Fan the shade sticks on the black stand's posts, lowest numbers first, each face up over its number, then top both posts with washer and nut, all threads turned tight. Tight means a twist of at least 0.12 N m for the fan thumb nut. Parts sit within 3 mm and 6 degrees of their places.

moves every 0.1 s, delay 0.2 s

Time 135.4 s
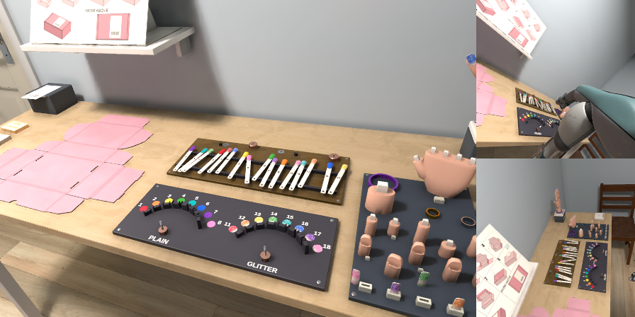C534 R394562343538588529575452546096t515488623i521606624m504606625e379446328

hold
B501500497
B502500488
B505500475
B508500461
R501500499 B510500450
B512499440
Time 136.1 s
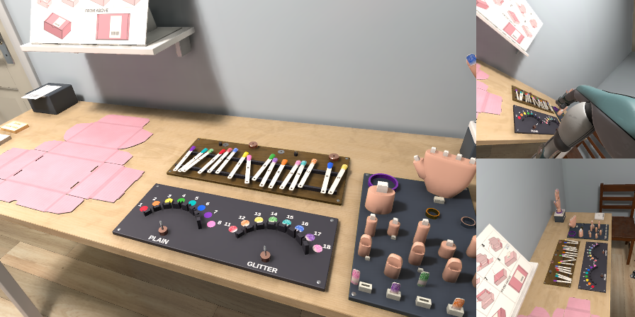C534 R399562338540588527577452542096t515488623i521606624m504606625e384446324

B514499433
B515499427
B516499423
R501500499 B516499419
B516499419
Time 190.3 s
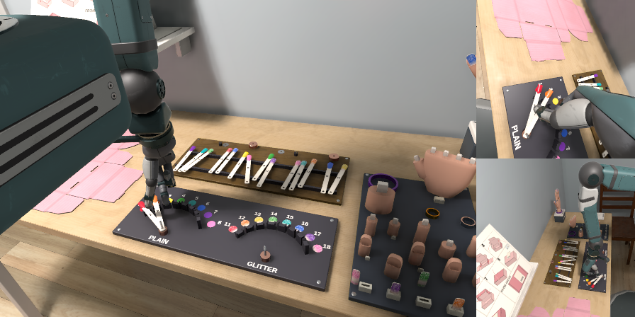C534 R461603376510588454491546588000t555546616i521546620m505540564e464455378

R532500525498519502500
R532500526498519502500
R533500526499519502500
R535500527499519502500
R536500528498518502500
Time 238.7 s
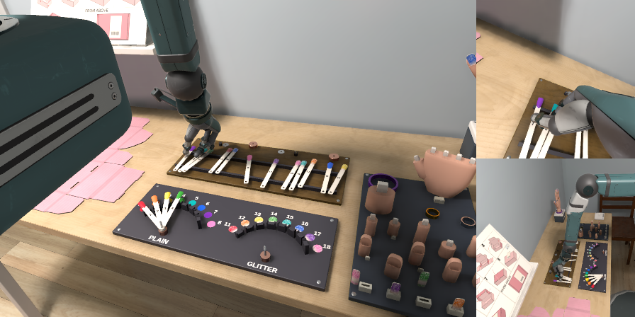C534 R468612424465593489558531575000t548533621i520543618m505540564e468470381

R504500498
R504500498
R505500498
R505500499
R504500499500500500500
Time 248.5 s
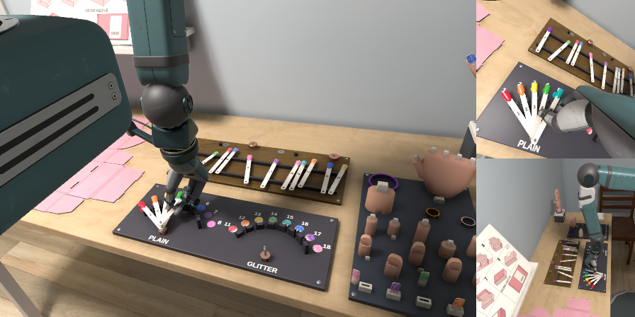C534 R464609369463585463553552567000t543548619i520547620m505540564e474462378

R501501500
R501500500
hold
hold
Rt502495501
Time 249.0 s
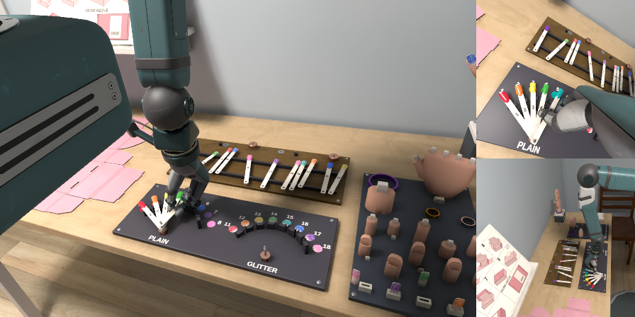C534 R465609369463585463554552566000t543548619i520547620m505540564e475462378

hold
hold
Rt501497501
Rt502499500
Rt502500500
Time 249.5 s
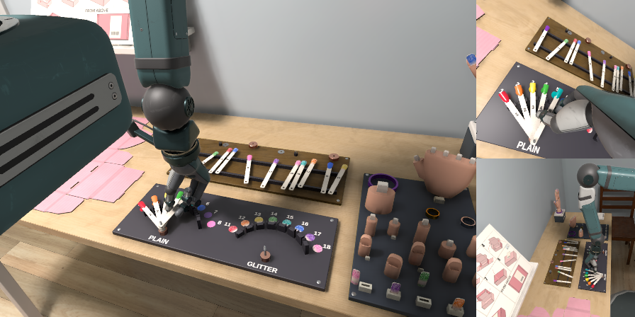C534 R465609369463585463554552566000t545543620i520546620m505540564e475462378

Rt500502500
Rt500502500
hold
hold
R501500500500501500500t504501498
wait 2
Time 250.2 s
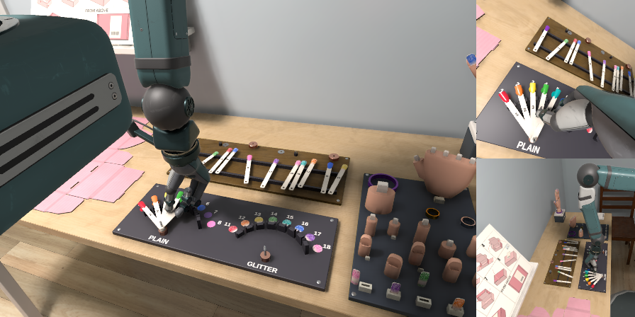C534 R465609369462585463555552565000t547545619i520546620m505540564e475462378

hold
hold
R503489500
R509480501
R523481505500501499500
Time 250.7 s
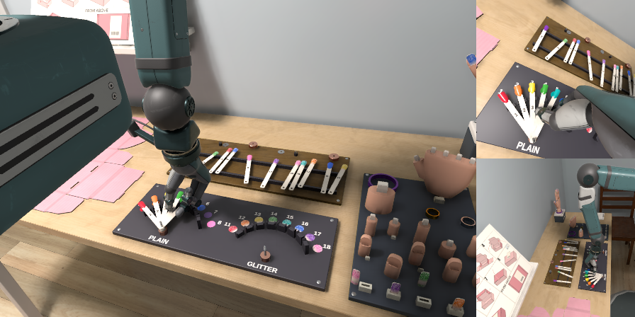C534 R466607369462585464555552565000t550545618i520546620m505540564e475461378

R538489508499502499500
R548495511
R551498511
R551500511499499499500
R551500510499498499500
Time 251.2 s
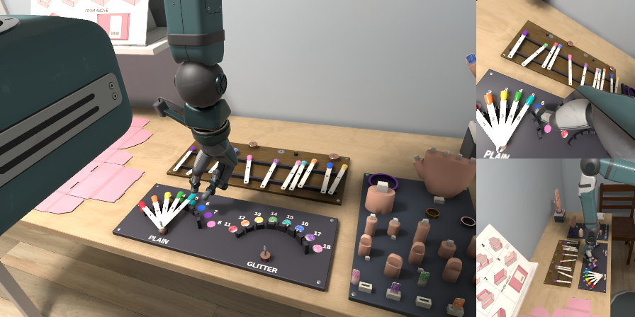C534 R487602373463585463557552563000t550545618i520546620m505540564e489455370

R551500510499497499500
R551500511499496499500
R551500511499495499500
R550500511499495499500
R550500511499494499500
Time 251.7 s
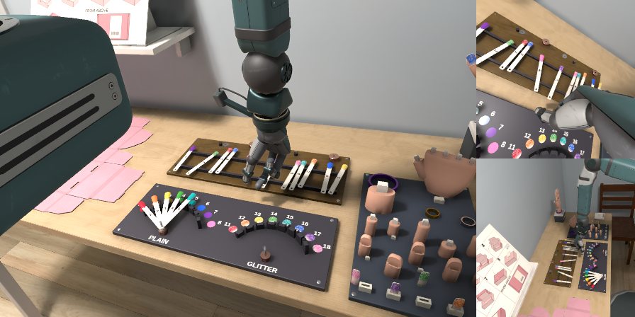C534 R513602379467585459553553566000t550545618i520546620m505540564e503457362

R551500511499493500500
R550500511499493499500
R547502510499493499500
R538508509499494499500
R528514507500495500500
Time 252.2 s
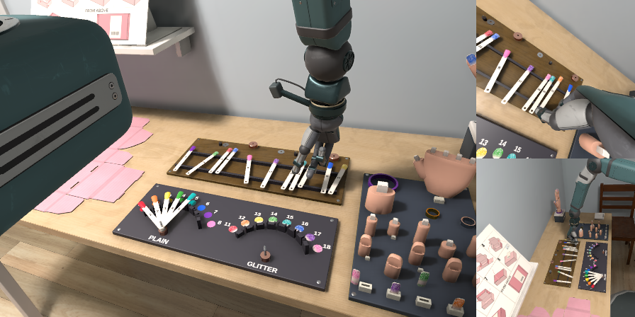C534 R537603384472584454546554570000t550545618i520546620m505540564e512465357

R516518504
R506517501
R501510500
hold
R500500500
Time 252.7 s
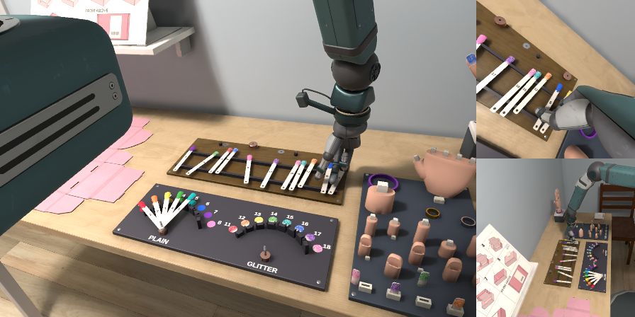C534 R544610386474584452543555572000t550545618i520546620m505540564e514475356

R499500500500500500500
hold
R500500500
Rt496502501i500499500
hold
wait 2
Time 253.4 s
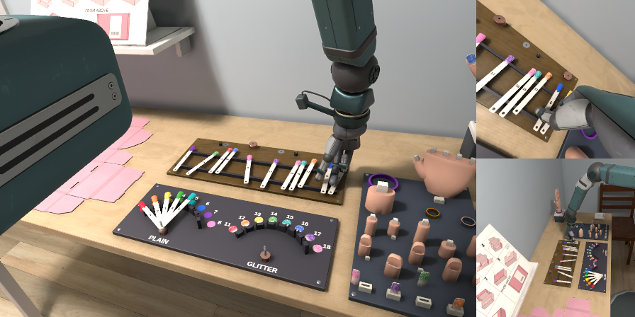C534 R545610386474584452543554572000t548547618i520546620m505540564e514476356

hold
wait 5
R498501501t500499500
R497502502500501500500
R497504501
R499505500
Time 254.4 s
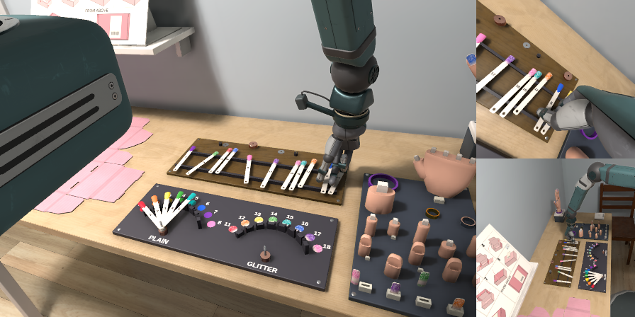C534 R544611386474584452544554572000t546547619i520545620m505540564e514476357

R499505500
R498502501
R497501501
R498502501
R499503501
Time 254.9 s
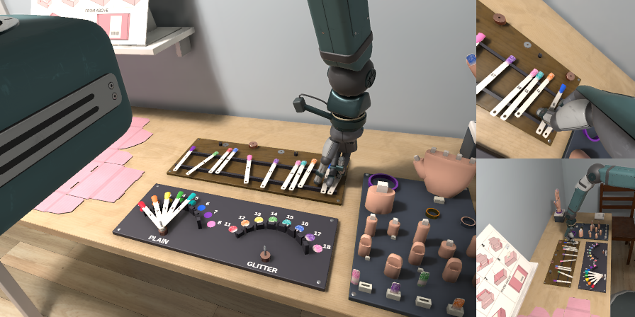C534 R543612386474584452544554572000t546547619i520544619m505540564e514477357

R500503500
R501502500
R501502500
hold
hold
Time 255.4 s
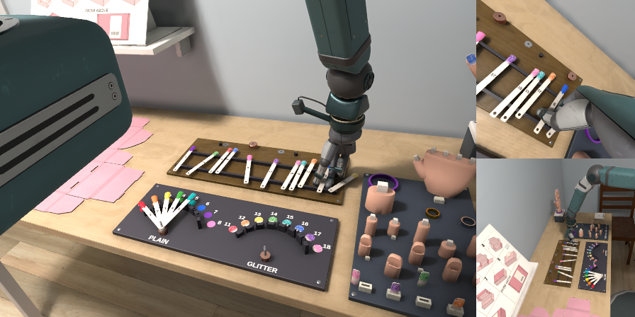C534 R543613387474584452544554572000t546547619i520545620m505540564e514478357

hold
Rt497500501
hold
hold
Rt497500500
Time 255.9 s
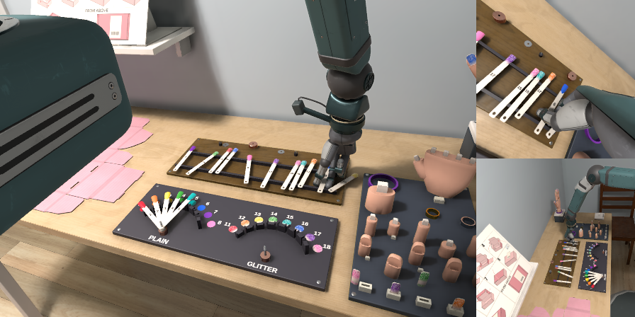C534 R543614387474584452544554572000t545546619i520545620m505540564e514479357

Rt497499500
hold
Rt498500500
Rt499502500
hold
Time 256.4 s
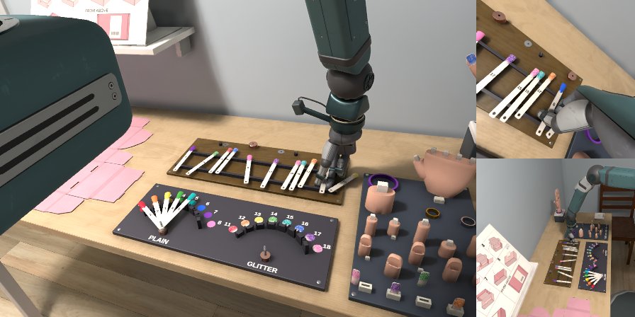C534 R543614387474584452544554572000t543545619i520545620m505540564e514479357

hold
R500498500
R500496500
R500495500
R500494500
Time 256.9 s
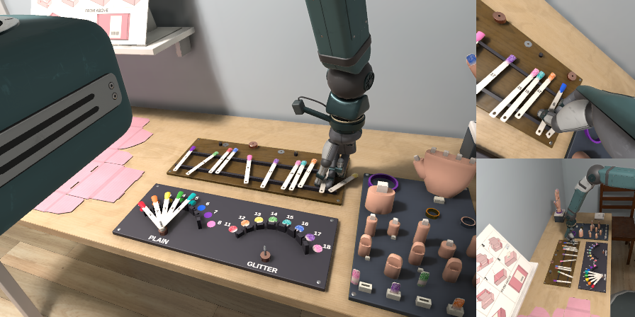C534 R543613387474584452544554572000t543547619i520545620m505540564e514478357

R500493500
R500493500
hold
hold
hold
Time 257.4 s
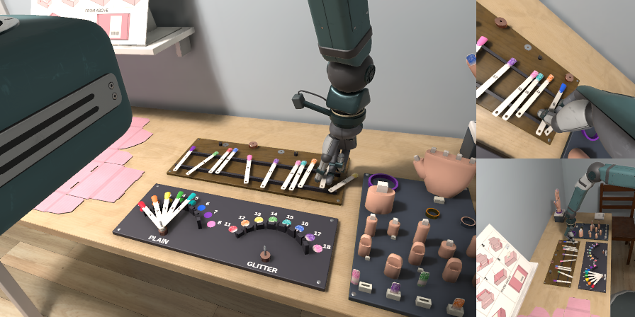C534 R543610387474584452544554572000t543547619i520545620m505540564e514475357

R497488499
R491478497500502500500
R475479492501507500500
R459488487501511501500
R449495484501513501500
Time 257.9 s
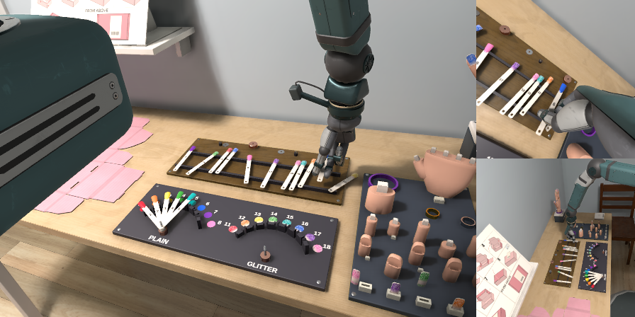C534 R538604385472584454547554570000t543547619i520546620m505540564e512467357

R447498483500514502500
R447500483500513502500
R447500483500512502500
R446500483501512501500
R446500483501511501500
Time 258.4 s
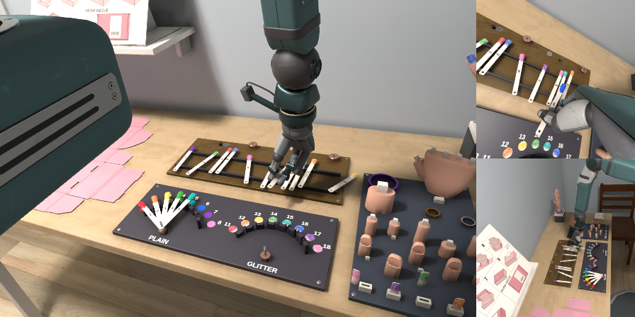C534 R511602377460584463561554558000t543547619i520546620m505540564e504457361

R446500483500509501500
R447501483500508502500
R447501484500507502500
R448501484500506501500
R453501486500504501500
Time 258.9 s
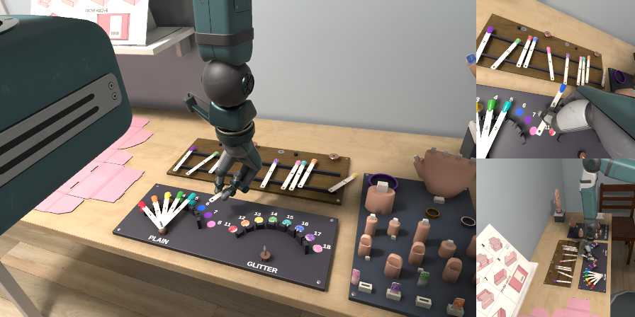C534 R480602368453584472569555548000t543547619i520546620m505540564e491455369

R460504488500502501500
R474509492500501501500
R486512496
R494509499
hold
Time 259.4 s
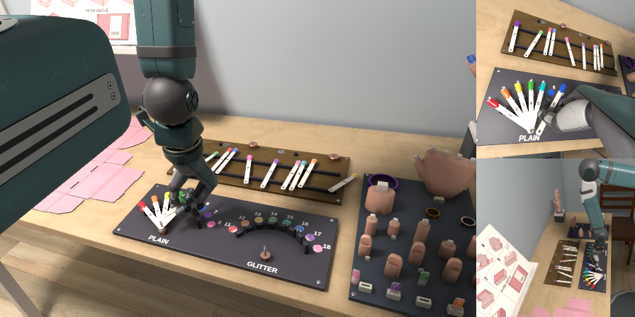C534 R465606363451583474569556546000t543547619i520546620m505540564e479460376

hold
hold
R497501501500498500500
R493501502500497500500
R494502501
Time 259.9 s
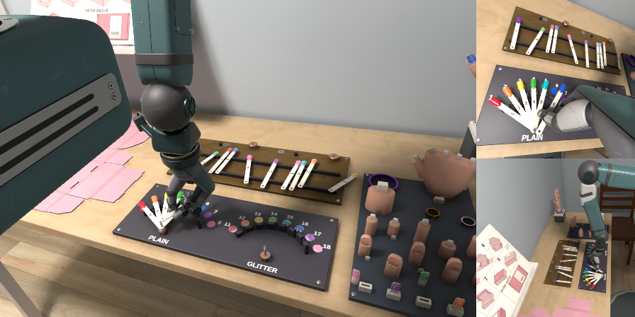C534 R464607364451583473568556547000t543547619i520546620m505540564e478461377

R498503501500499500500
R500504500
R500504499
R500503500
hold
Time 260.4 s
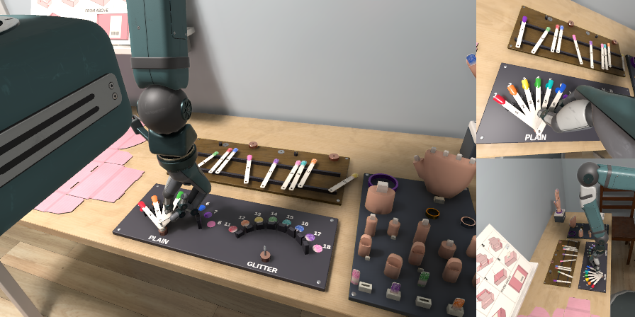C534 R463608364451583472568556548000t543547619i520546620m505540564e476462378

R500502500
R500502499
hold
hold
R500501500
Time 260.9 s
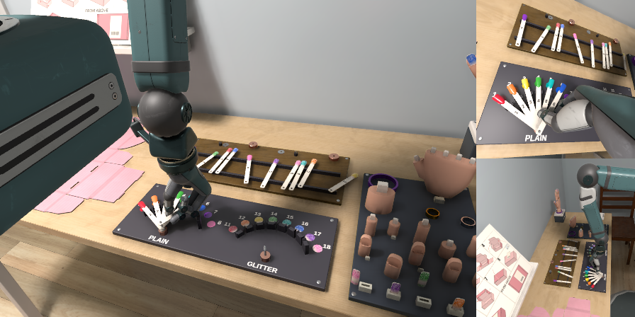C534 R463609364452583472568556548000t543547619i520546620m505540564e476463378

R500501500500501500500
R501501500
hold
hold
hold
Rt500497501
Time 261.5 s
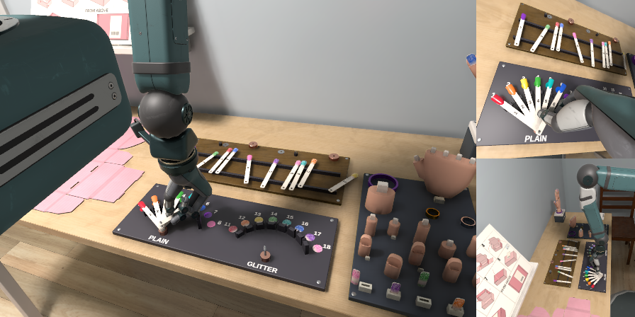C534 R463610364451583473568556547000t543547619i520546620m505540564e477464378

Rt500496501
hold
Rt500498501
Rt501500500
Rt500502500
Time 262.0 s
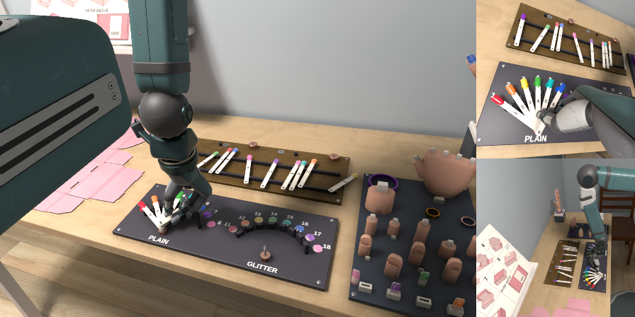C534 R464610364451583473568556547000t544543620i520545620m505540564e477464378

hold
Rt500502499
Rt500501500
hold
Rt500499500
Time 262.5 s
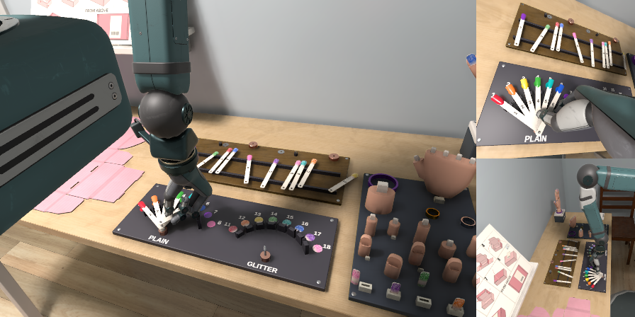C534 R464610364451583473568556547000t545545620i520545620m505540564e477464378

Rt500498500
hold
Rt505499499i500501500
Rt506501498
hold
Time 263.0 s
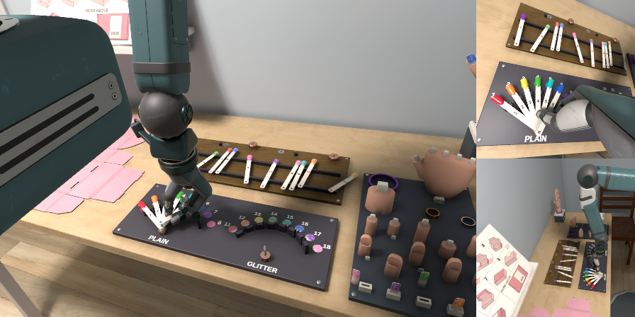C534 R464610364451583473568556547000t545544620i520545620m505540564e477464378

hold
Rt500501500
hold
R501500500
R502500499500501500500
hold
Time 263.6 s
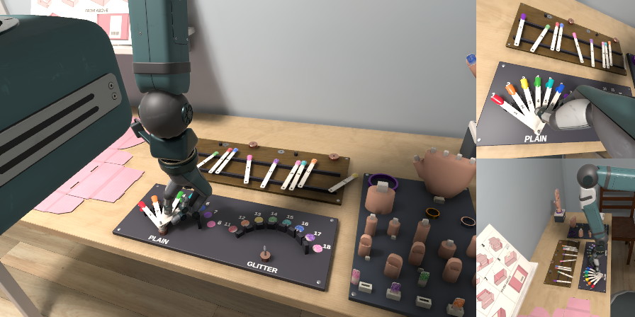C534 R464610364451583473568556547000t550545618i520546620m505540564e477464378

hold
hold
R502495494496499501500
R504492490493499502500
R505497490495499502500
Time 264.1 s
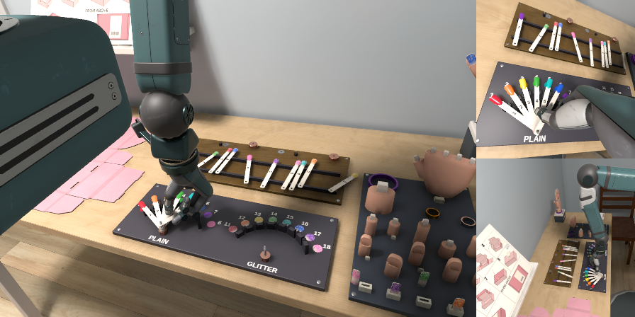C534 R464609363451582471568557546000t550545618i520546620m505540564e478463378

R504505494
R503506498
R502503500
R500500500
R498500499
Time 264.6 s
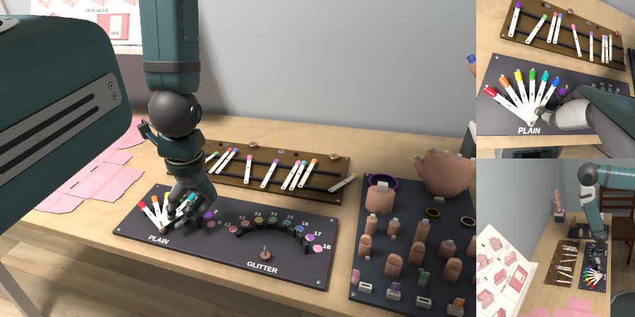C534 R466609360450580467567560544000t550545618i520546620m505540564e481463377

R499500498
hold
hold
R500499501
R499496503
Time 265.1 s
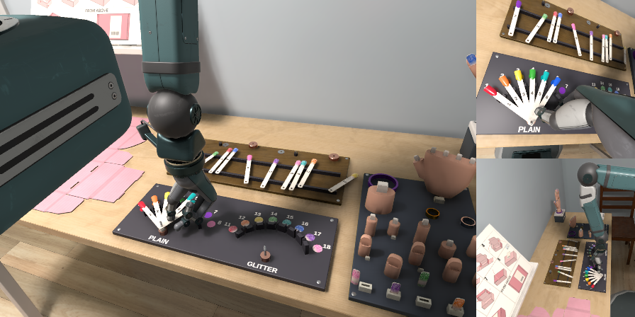C534 R466609359450580467567560544000t550545618i520546620m505540564e481464377

R497493504
R495493505
R494495506
R495498505
hold
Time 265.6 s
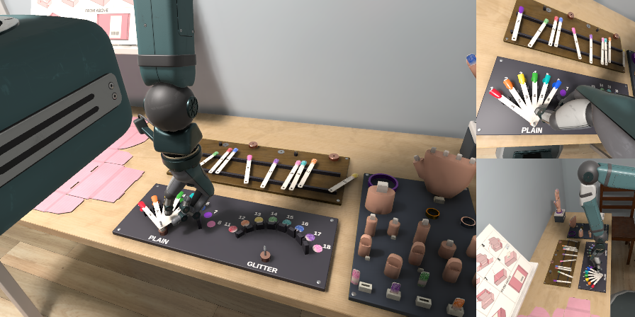C534 R464607361450580467567560544000t550545618i520546620m505540564e478461377

hold
hold
R500492508500498500500
R500486518500495500500
R499488534501490500500
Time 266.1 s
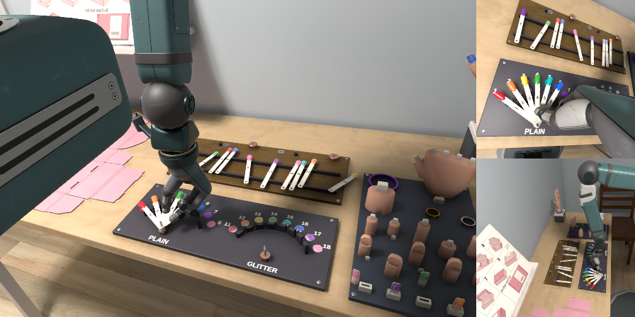C534 R463606363450580467566560545000t550545618i520546620m505540564e476459377

R498495547501487500500
R498498555502486499500
R497499556502486499500
R497500556502486499500
R498500556502487499500
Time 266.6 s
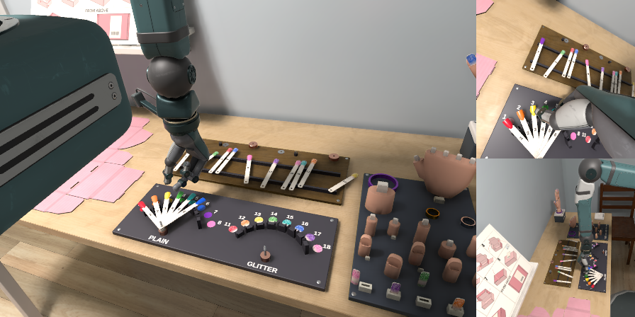C534 R463602386459581459555558559000t550545618i520546620m505540564e469455378

R498500556502487499500
R498501554502488499500
R498507545502490499500
R498514534502493499500
R499518519502496500500
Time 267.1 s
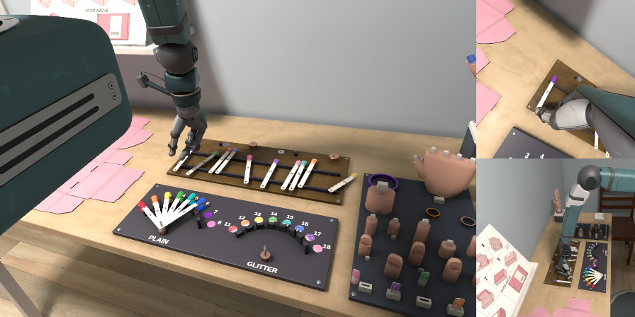C534 R462604415471583452541556572000t550545618i520546620m505540564e464463381

R500518508
R500511501501500500500
R500504499
hold
hold
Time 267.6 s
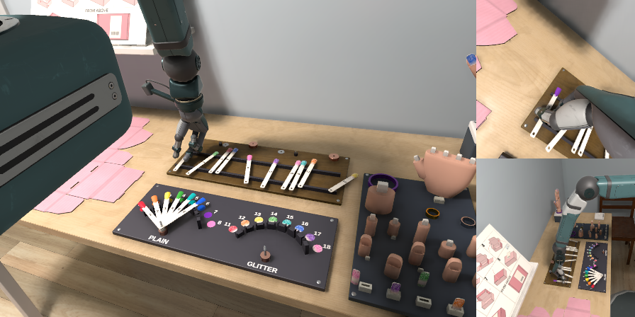C534 R462610419472584453539555574000t550545618i520546620m505540564e464471382

Rt496502500i500499499
hold
Rt497501500i500499500
hold
hold
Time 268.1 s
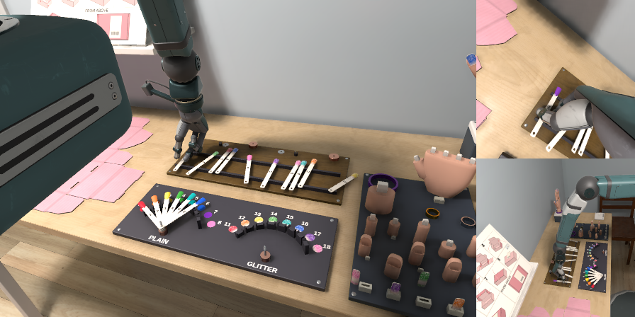C534 R462610418472584453539555574000t547547618i520545620m505540564e464471382

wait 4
R500503501499500500500
R500507501498500500500
R500509500498500500500
R500508500
R500505500
hold
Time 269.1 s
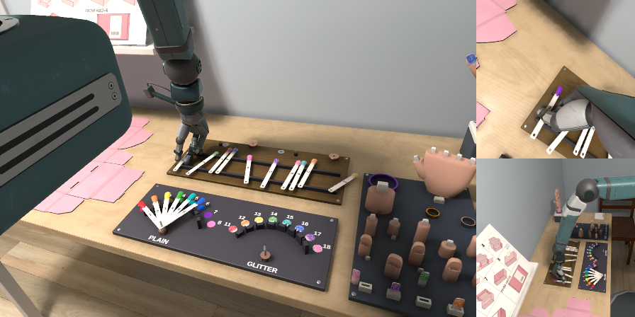C534 R462613419472583451539556573000t547547618i520545620m505540564e464475383

R500500500500500500500
hold
Rt497500501
hold
Rt497500501
Rt497501500
Rt497500500i500501500
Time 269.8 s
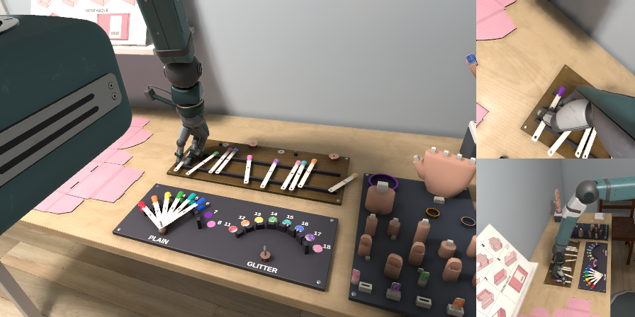C534 R462614419472582451539557573000t544547619i520545620m505540564e464475383

hold
hold
hold
Rt499501501i500499500
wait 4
R500498500
R500496500
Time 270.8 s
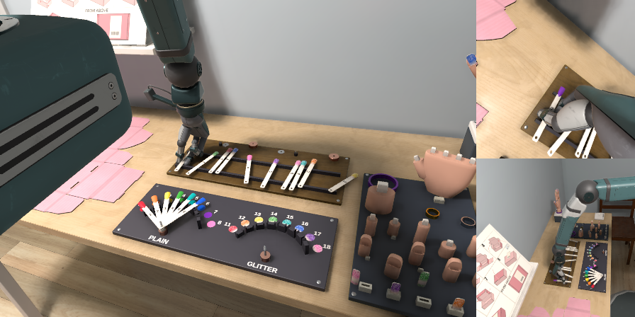C534 R462614419472582451539557573000t544547620i520545620m505540564e464475383

R500494500
R500494500
R500494499
R500494499
R500495500
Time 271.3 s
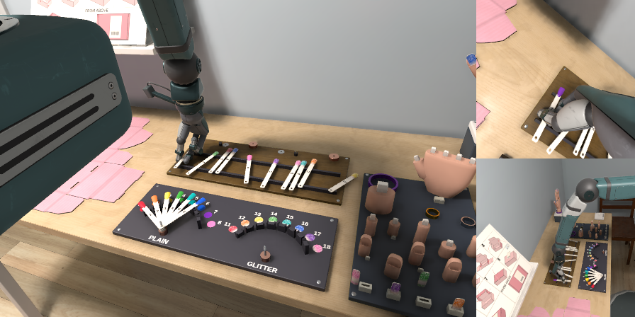C534 R462611419472582451539557573000t543547620i520545620m505540564e464473382

hold
hold
hold
R501489497500501500500
R502479492500503500500
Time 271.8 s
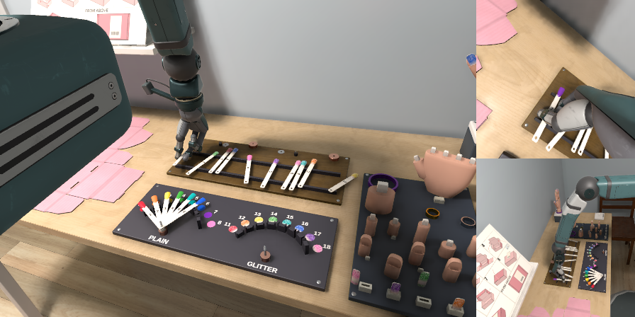C534 R462610418472582451539557573000t543547620i520545620m505540564e464471382

R504480477501509500500
R505488462502514500500
R507494453502517501500
R507497452502518501500
R507500452502518501500
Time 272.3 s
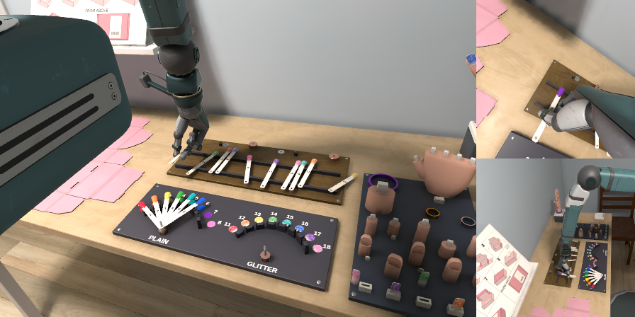C534 R464603405463584459551555566000t543547620i520545620m505540564e467459379

R507500453502518501500
R506500455502518501500
R506500455502518501500
R506501456501518501500
R506501458501518501500
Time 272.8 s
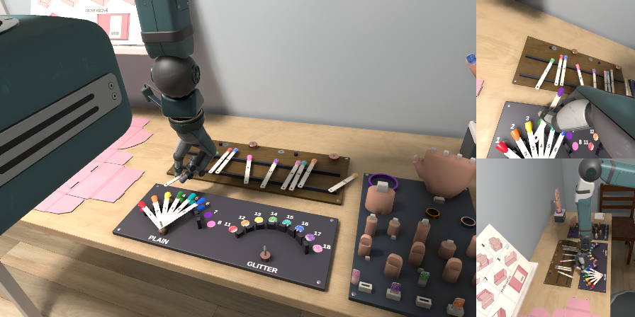C534 R466602382451584477570553548000t543547620i520545620m505540564e474455376

R506502460502518501500
R505504464502517501500
R503508475501512501500
R502512486500506500500
R502509495500502500500
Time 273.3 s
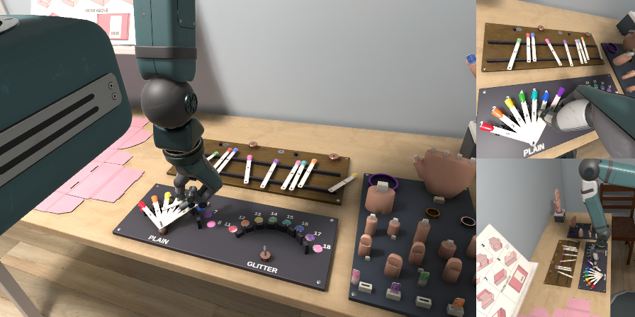C534 R468604364446584495580553528000t543547620i520545620m505540564e483460375

hold
hold
hold
R497500500500499500500
R494501501500498500500
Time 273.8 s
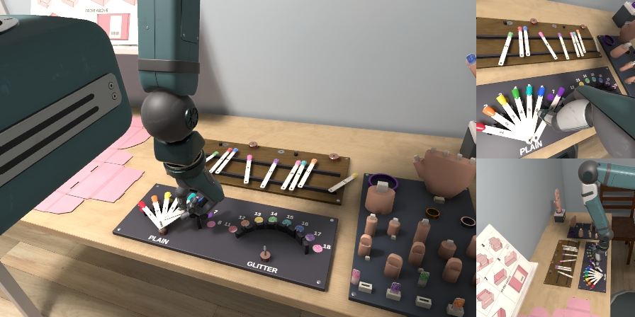C534 R469606363446584496581553526000t543547620i520545620m505540564e484462375

R492501501500497500500
R493501502500497500500
R495502501
R498503500
R499503499
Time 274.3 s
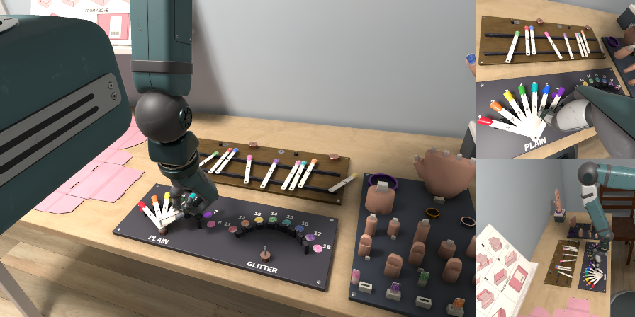C534 R466607363446584494579553529000t543547620i520545620m505540564e480463377

R500503500
R500503500
R500502501
R500502500
hold
